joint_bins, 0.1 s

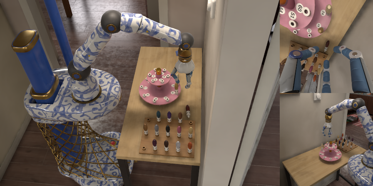R joints -2 31 4 86 -2 62 12, 569 45 1001, 0 1 -100, 100 -9 0, 46, tips 0 -31 147, 26 15 147, -26 16 147. Torso joints 540. Base. Camera 601 -1028 2070, -16 67 -73, 99 15 -9

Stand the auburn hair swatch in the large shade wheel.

132 135 128 125 126 123 117 83 128 128 128 128 128 128 128 128 128 128 128 128 128
